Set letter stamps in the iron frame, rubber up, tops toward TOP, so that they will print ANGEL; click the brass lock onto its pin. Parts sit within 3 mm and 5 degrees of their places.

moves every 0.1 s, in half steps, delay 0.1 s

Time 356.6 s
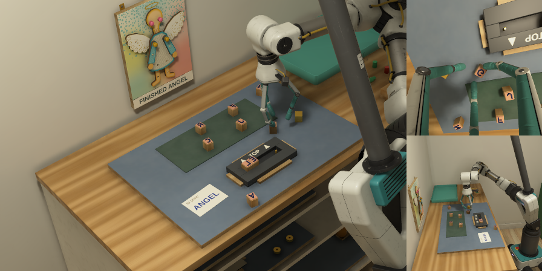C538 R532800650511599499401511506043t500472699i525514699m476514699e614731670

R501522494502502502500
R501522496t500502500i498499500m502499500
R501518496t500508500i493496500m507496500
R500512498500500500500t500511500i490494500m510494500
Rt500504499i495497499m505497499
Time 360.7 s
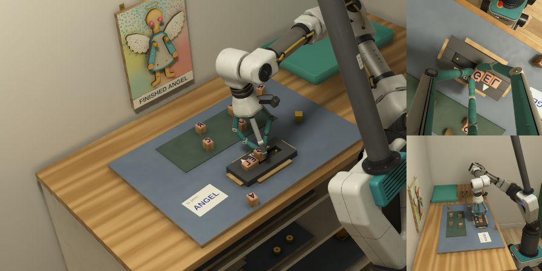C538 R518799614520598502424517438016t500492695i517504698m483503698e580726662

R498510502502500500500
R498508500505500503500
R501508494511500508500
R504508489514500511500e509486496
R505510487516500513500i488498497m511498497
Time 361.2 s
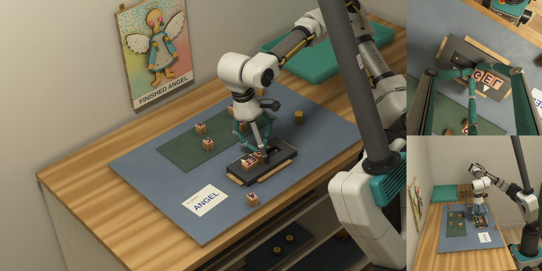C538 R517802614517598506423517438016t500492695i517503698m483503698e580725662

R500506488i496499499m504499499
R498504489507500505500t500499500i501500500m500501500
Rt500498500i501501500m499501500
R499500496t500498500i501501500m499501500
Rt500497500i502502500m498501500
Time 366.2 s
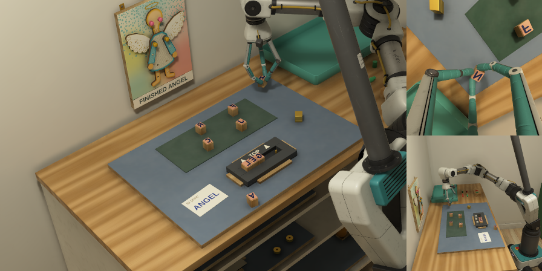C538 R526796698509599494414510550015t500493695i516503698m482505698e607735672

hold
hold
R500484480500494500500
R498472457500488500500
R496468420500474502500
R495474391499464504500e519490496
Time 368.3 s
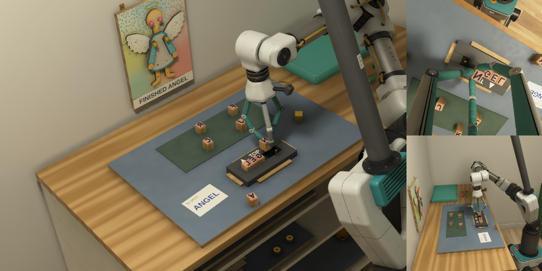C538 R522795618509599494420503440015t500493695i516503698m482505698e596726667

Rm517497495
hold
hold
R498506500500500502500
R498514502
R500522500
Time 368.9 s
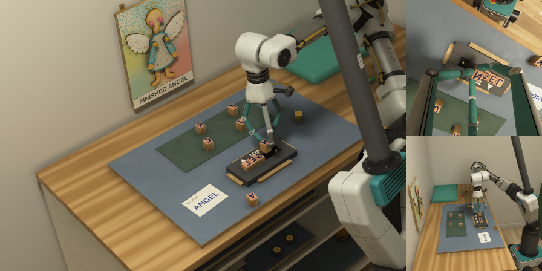C538 R522795618508599493420502439015t500493695i516503698m482505698e596727667

R500522498
R500520498
R500516498m518497495
R498514500
R498510502
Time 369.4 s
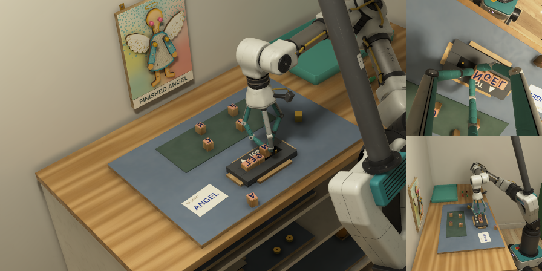C538 R522800618508599493420502439015t500493695i516503698m483505698e596729668

R498508500505500503500t500501500i482498495
R501508494511500508500e508496500
R504508489514500511500m517496495e511492498
R503508486516498513500i486498496m512497496e511488496
R500506488t500501500i495499499m504499499
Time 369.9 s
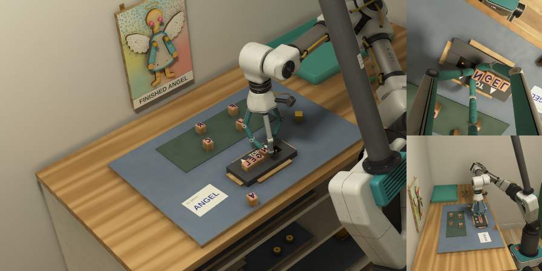C538 R522802618504600498420502440015t500493696i517504698m483505698e597728668

R498504489507500505500t500499500i501500500m500501500
Rt500498500i501501500m499501500
Rt500497500i501501500m499501500
Rt500497500i502502500m499501500
Rt500492501i504504500m496504500
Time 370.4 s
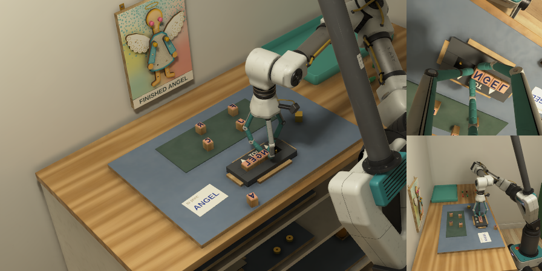C538 R522803617500600502420502440020t500490696i519504699m481506699e596727667

Rt500486502i506507500m493507500
Rt500486503i504507501m495506501
Rt500491502m498504501
Rt500496501i501503500
R499486496500496500500
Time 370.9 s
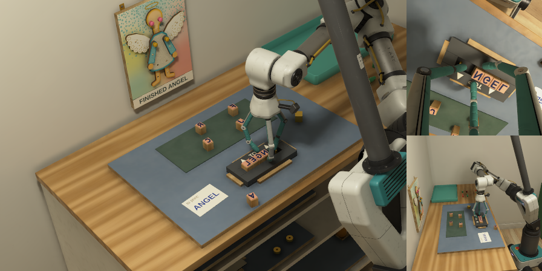C538 R522803617500600502420502439042t500474699i524513700m475514700e596727667

R498466491500486500500t500499501i500501500
R492452478500464500500
R484452456502434498500t500499500
R480466439503408496500e442498486
R475480432505392497500e435504487
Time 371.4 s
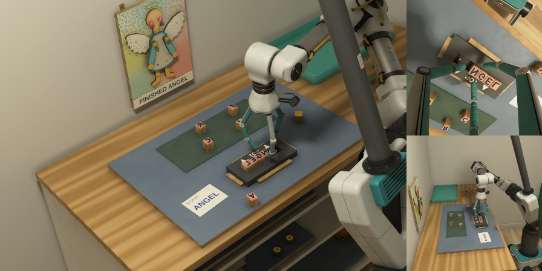C538 R520797613500600503437502422044t500472700i525514699m475514700e591725665

R477490432502384498500e439512490
R478494436502382498500
R481498441504382499500
R481498443504382501500e444532495
R481498443504382501500e446534495
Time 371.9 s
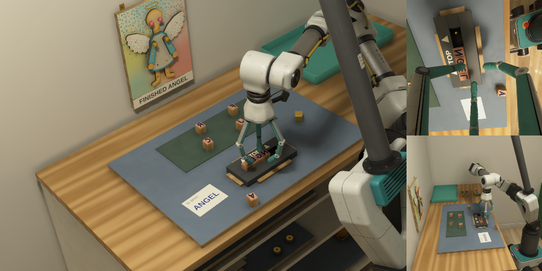C538 R515795600498600505517505402044t500471699i525514699m475514700e577728662

R482498445504382501500e447534491
R481496443504382501500e448536494
R483498442504382503500e449540492
R478500445502382502500e450546494
R479500443502380502500e451546492
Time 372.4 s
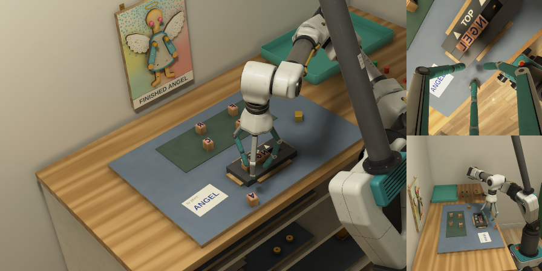C538 R511795588493600504586508449044t500471699i525514699m475514700e566735660

R478500438501382504500e449546488
R478506434501386504500e446546483
R479516441499400504500
R483526454500420502500
R490526469500446502500
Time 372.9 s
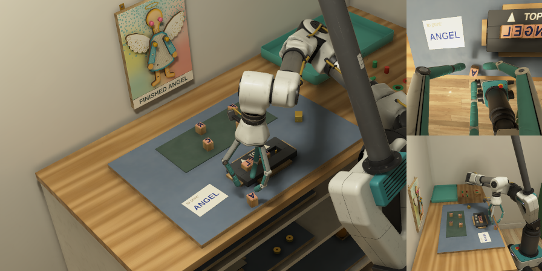C538 R506797576491600497596510527044t500471699i525514699m475514700e554744656

hold
R500506492500488502500
hold
hold
hold
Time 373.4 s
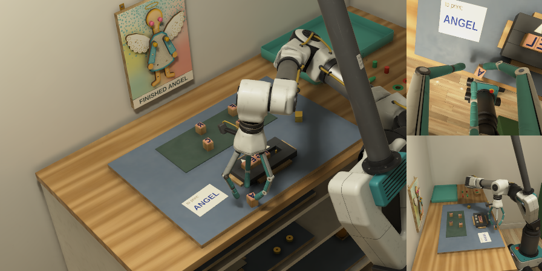C538 R505800573490599495589511545044t500471699i525514699m475514700e553747656

R501508496m501500500
R499518496t500505499i494497498m507497498
R499524496502500498500t500501500i499500500m501500500
R498524498t500504499i495497499m505497499
R499518496t500501501i500500501m500500501
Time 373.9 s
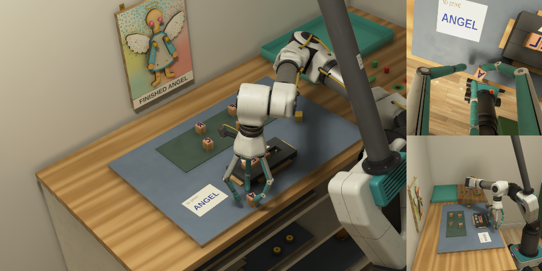C538 R505803573491599496589510545037t500474699i521513699m479513699e552749656

R500514498t500506501i495497501m505497501
Rt500509501i497498501
Rt500505500i496498500m505497500
Rt500502499i497498499m504498499
Rt500505498i491495497m510495497
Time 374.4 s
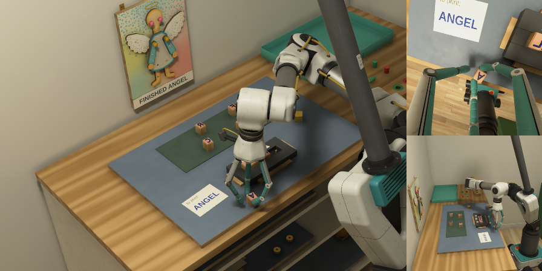C538 R505805573491599496589510545026t500482699i518510700m482509700e552750656

R501490496t500510496i484491494m516492494
R501478496t500511496i482491493m518491493
R501456496
R500442498t500502499i483496495e511466498
R500450498
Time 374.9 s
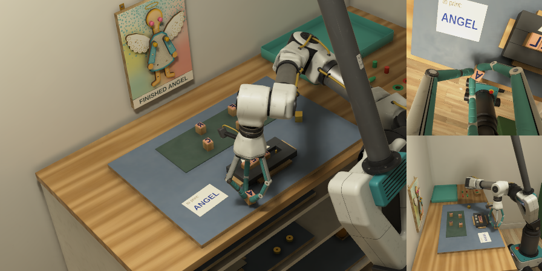C538 R505800573491599496589510545015t500493695i517504698m483504699e552747655

R500470498
R501490496500500500500
R498496498m518496494
hold
hold
R504486509500518500500
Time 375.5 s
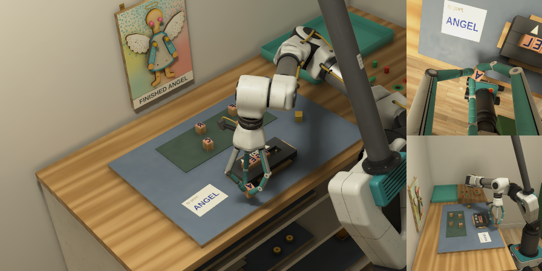C538 R505796573491599496589510545015t500493695i517504698m483504698e553744655

R512476523502538500500
R520470541504566499500
R526476552505588497500e553454519
R527486558505602495500e558450518
R527492560505610495500
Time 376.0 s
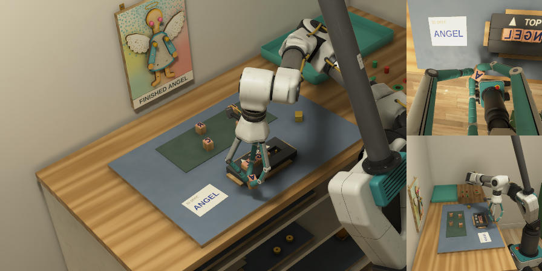C538 R508792580491600501599509507015t500493695i517504698m483504698e561736657

R525496556505612495500
R523496556505614495500m518497495
R522496553503614495500e549466510
R520496553501616494500e549468510
R520498553501614494500m518497494e551472510
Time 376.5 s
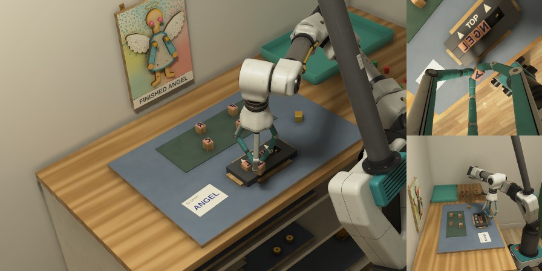C538 R514791594499600508573506432015t500493695i517504698m483504699e571728659

R520498553499614494500i482496495e553476511
R522498555499614494500t500501500e558484516
R523498558497614493500e564490519
R524498562497614493500e569496522
R526498562497614495500e577496522
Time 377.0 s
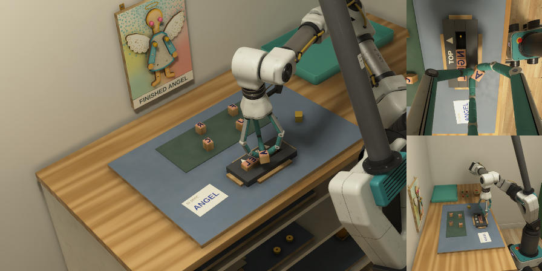C538 R519792606510599503498503400015t500492696i517504698m483504699e584723662

R530500565496610497500e581502522
R529506567496602497500e585508523
R527512558496584499500
R521518547496564499500
R511514527498538500500
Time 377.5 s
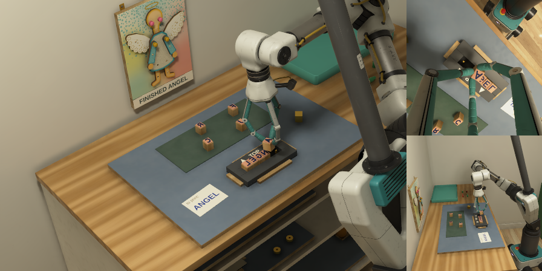C538 R525793619510599492431501427015t500492696i517504698m483504699e600725667

hold
R500502500502506498500
hold
R501498496
Ri482496494
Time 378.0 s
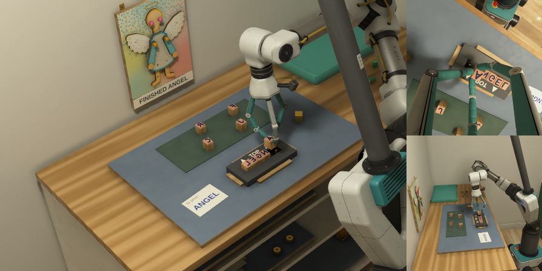C538 R526795621509599491423501436015t500492696i517504698m483504699e601725667

R503502496
R503512496
R504520499500502500500
R502522498
R502520498
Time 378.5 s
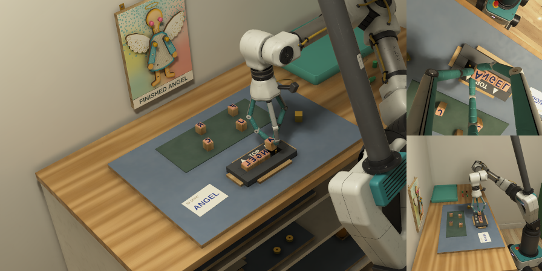C538 R526797621510599491423502437015t500492696i517504698m483504699e602727668

R501518496
R498516498
R496512499
R498508500504500503500
R501508496507500507500m518498494e512498500
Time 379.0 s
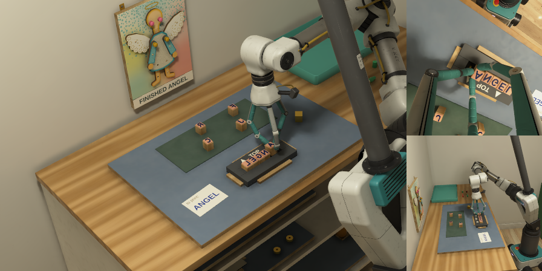C538 R526801621509599491422501437015t500492696i517504698m483504699e601728669

R504508493512500511500
R505508487516500513500i482497494
R503506486514500511500t500501500i491498498m509499498
R500504488t500499500i500500501m500499500
R498500491i501501500m499500500
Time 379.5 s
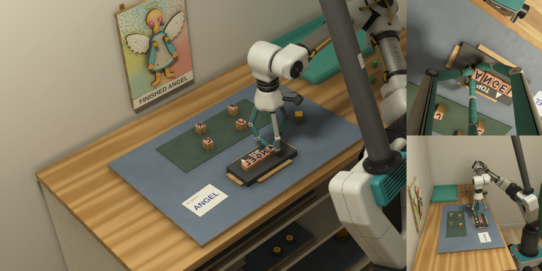C538 R526803621502600499422501437016t500492696i518504699m483504699e603726668

Rt500498500i501501500m499501500
Rt500498500i501501499m499502500
R500498498t500497500i502502500m499502500
Rt500488502i506506500m494506500
Rt500485503i505507501m494507501
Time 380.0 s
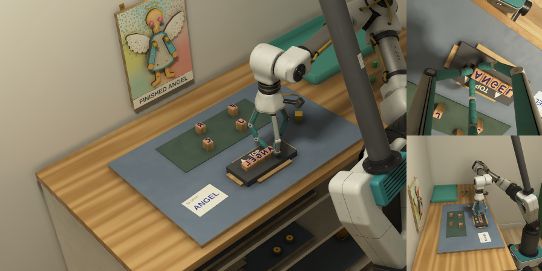C538 R526803620501600500422501437023t500488696i520506699m480506699e603726668

Rt500488503i503506501m496506501
Rt500494501i501504500
R500494498t500497501m500502500
R502476500502502500500i500501500
R507456507502506500500
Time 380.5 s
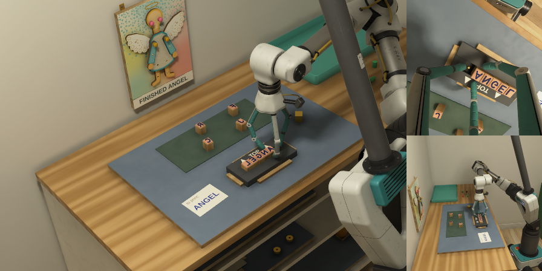C538 R526803620502600500422501437043t500472700i525514699m475514700e603726668

R525448536502520498500
R547456569503536496500e575506505
R566470599503552495500e596520509
R575484613504564493500e602528508
R578492618504572491500e596534507
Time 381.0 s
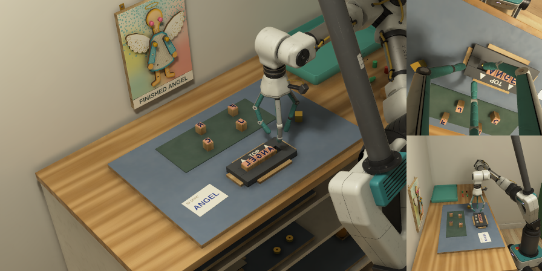C538 R534795633503600501410503456043t500472700i524514699m475514700e618727668

R576498619504574491500e587538505
R573504615504568491500
R567510603504558493500
R552524578504542493500
R535532550503528495500
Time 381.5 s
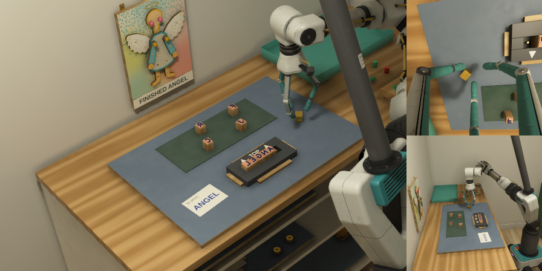C538 R549796657509600499400509503043t500472700i524514699m475514700e634736669

R518526522503514496500
R507514505
hold
hold
R498498498
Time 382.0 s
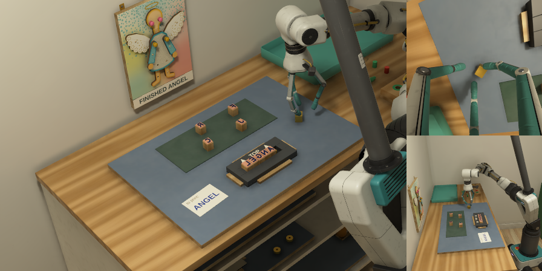C538 R553800662511599499401511512043t500472700i524514699m475514700e636738670

hold
R499502496i499500500m501500500
R499510494498498500500
R501518494498496500500
R501522496
R500520498t500506500i496497500m505497500
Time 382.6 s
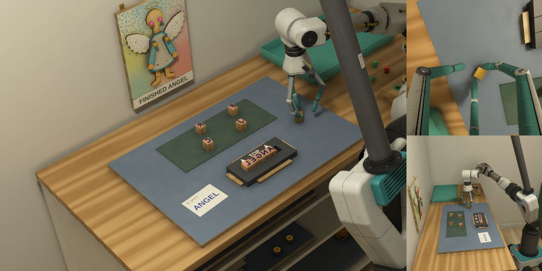C538 R553803662511599498401511511043t500472700i524514699m476514700e636739670

R500516498t500512500i491494500m510494500
R498510498t500504499i496498499m504497499
Rt500507497i490495497m510494496e502502500
Rt500510496i485492495m515492494
R501498496t500512496i483491494m517491494
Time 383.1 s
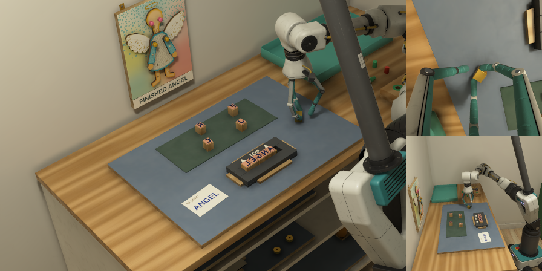C538 R553806662511599498401511511021t500486697i517508698m483507698e636740670

R501492496t500507498
R501484496
R500466498i484496495
R500444498
R500440498
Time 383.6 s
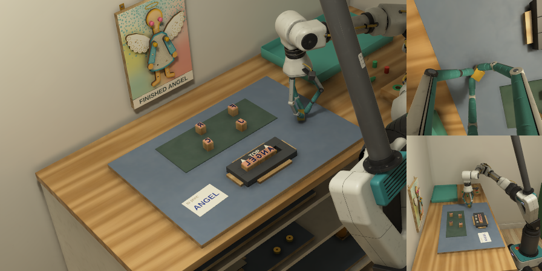C538 R553802662511599498401511510015t500492695i517504698m483504698e636739670

R501456496
hold
hold
hold
R489482484500492500500e495486497
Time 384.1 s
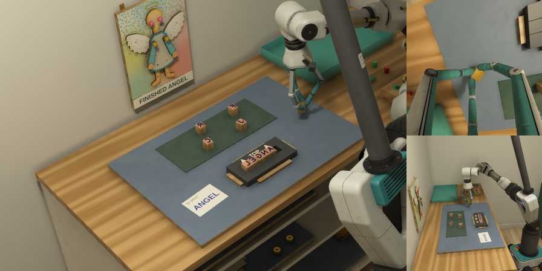C538 R553797662511599498401511510015t500492695i517504698m483504698e635737669

R478472465498482502500
R460468435493462505500
R445474407489444504500
R433484389485426505500e426470502
R424492379483416505500e412470501
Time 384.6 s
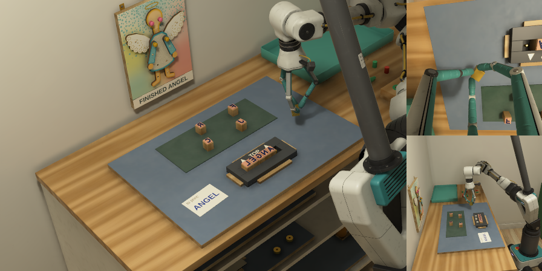C538 R544792648510599496402509481015t500492695i517504698m483504698e626731669

R424498379483418503500e404474499
R431504386484426501500e400482498
R445512409488444500500
R460518435492464500500
R479516463496482501500
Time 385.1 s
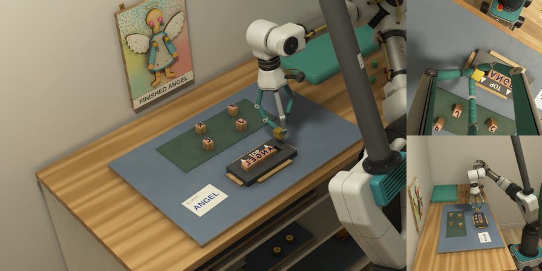C538 R531794627513599492423504436015t500492695i517504698m483504698e606726668

hold
R499500494498498502500
hold
hold
hold
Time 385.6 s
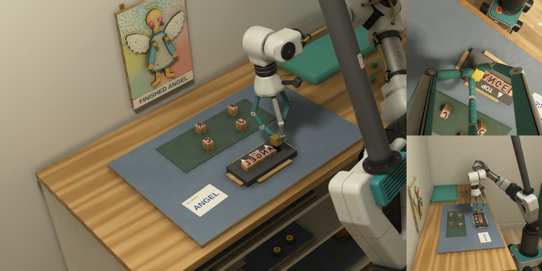C538 R530795625512599490425503434015t500492695i517504698m483504698e605726668

R498506498498500500500
R498516500
R498522500496498499500m517497495
R498522498
R499518496
R499516496
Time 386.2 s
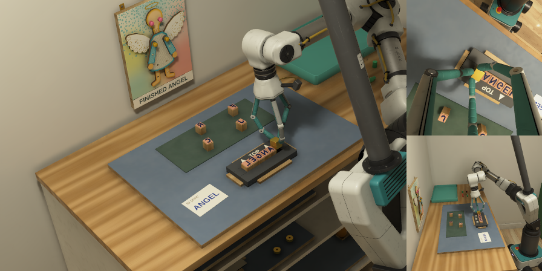C538 R530799625513599489426502433015t500492695i517504698m483504698e605729669

R498514498i483497495
R496510501502500500500
R498506498507500505500
R501506494513500509500i488497497m512498497
R506506491516500513500i495499499m504499499e517494497
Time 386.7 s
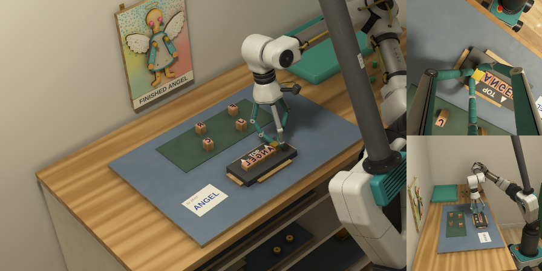C538 R529802625512599490426502433015t500492695i518505698m484503698e605730670

R506508491516500513500t500499500i499500500m499500500e517494497
R506504491t500498500i500501500m498501500e516496499
Rt500497500i501501499
R501498496t500497500m498502500
Rt500492501i504504500m496504500
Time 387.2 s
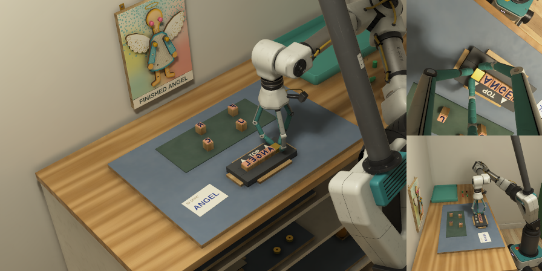C538 R530804624505600498426502433020t500490695i519505698m481504698e607728669

Rt500487503i505506501m494507501
Rt500487503i504506501m496507501
Rt500491503i502504501m498505501
Rm499503500
R500492498502504502500i500502500
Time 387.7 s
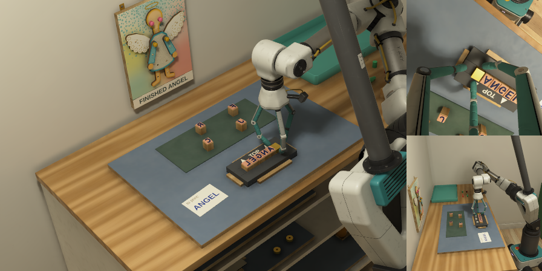C538 R530804624505600498426502433041t500473699i524513699m476512699e607728669

R503482496505508507500t500499500i500501500
R499474494506510509500
R492472488
R480478480501504504500
R469486471
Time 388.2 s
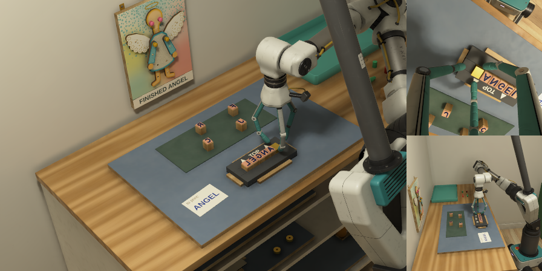C538 R529800624500600501423501437043t500472699i524514699m475514699e608726668

R467496469
R471506472
R482512480e476500497
R490518488e490502500
R497520495e497508504
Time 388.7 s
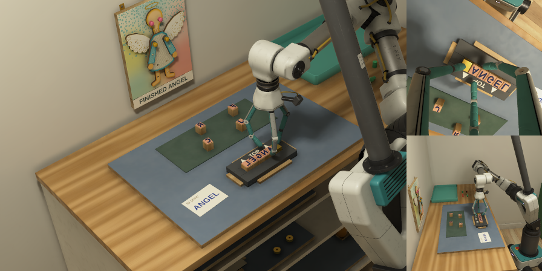C538 R523801619500600500422500437043t500472699i524514699m475514699e601724666

R500524498
R500532498
R498536498
R498536498t500499502
Rt500498503
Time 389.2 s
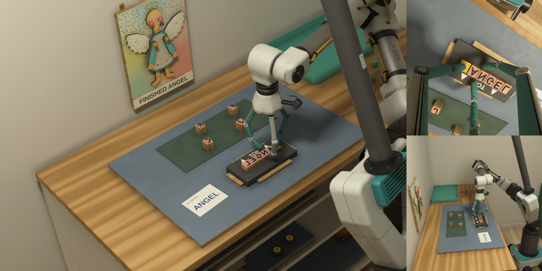C538 R524802619501600502422502437043t500473697i524514699m475514699e599724666

R498524498t500498504
R498508498
R504494503t500498504
R513484509t500498504
R527482518
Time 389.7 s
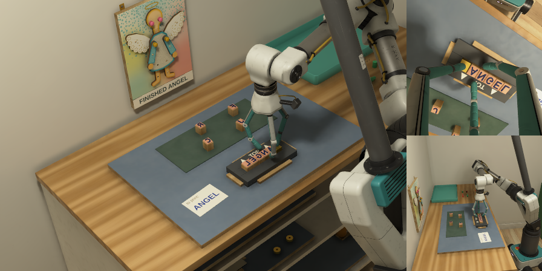C538 R523801619502600501422502437043t500473700i524514699m475514699e600724666

R540486526e565512511
R542498527t500500498e559518512
R531516520t500501497
R516526511t500511498i496498500m504498500
R505524503t500512499i491495500m509495500
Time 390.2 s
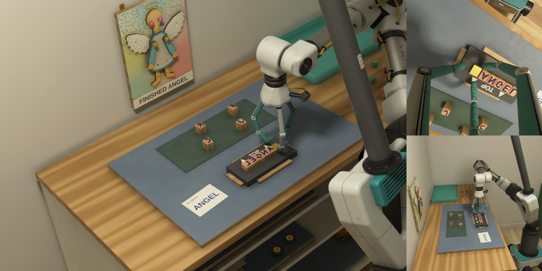C538 R530801624500600500422500437043t500472700i524514699m475514699e610728669

Rt500510500i490494500m510495500
Ri496498500m504498500
hold
R500502498t500504498i492496497m507497497
Rt500509496i486493495m514493495
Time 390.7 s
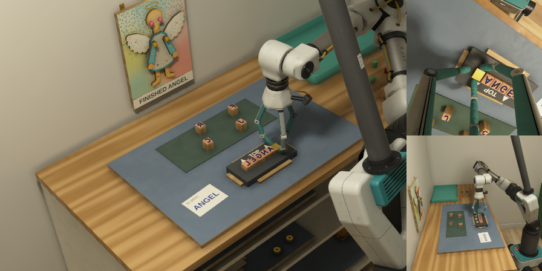C538 R530804624500600500422500437024t500485699i518509700m483509699e610728669

Rt500511496i482491494m517491494
hold
Ri482492494
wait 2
R502496498
R502494498
Rm517493494
Ri483493494
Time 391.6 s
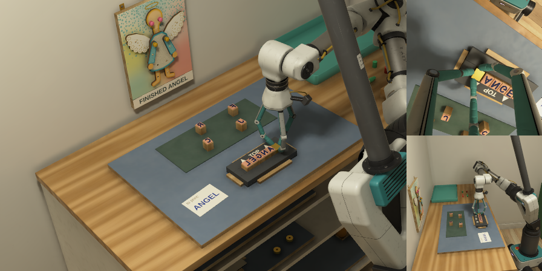C538 R530804624500600500422500437016t500493696i517507699m483507699e610729669

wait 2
R502498498t500501499i491496497m509497497
Rt500499500i500499500m500500501
Ri501500500m499500500
Rt500498500i501501500m499500500
Rt500497500i501501500m499501499
R498498498t500497501i502502500m498501500
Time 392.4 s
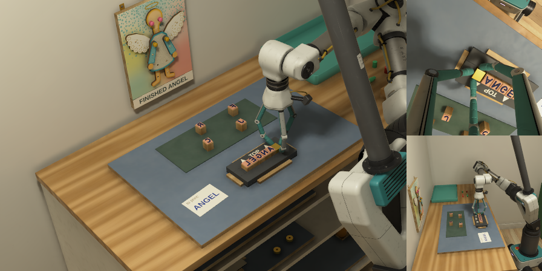C538 R531804624500600500422500437021t500491696i519509699m481508699e610729669

R498488498t500487502i507505500m493505500
R498476498t500490502i502503500m497503500
R497450495t500487502i505504500m494505500
R492426490t500486501i508506500m492506500e497468483
R485402485t500483501i513508500m487508500e490458478
